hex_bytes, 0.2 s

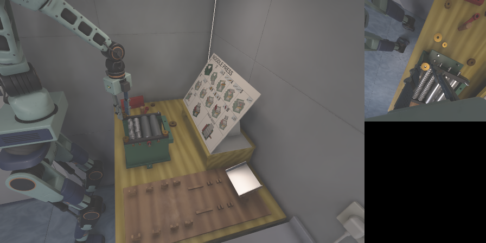R -246 526 720, 0 100 0, 55 0 84, 33. Base. Camera 700, 3 62 79, 100 -4 0

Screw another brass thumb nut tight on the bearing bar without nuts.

7FD7FF7FD8008084E5C3C800800800
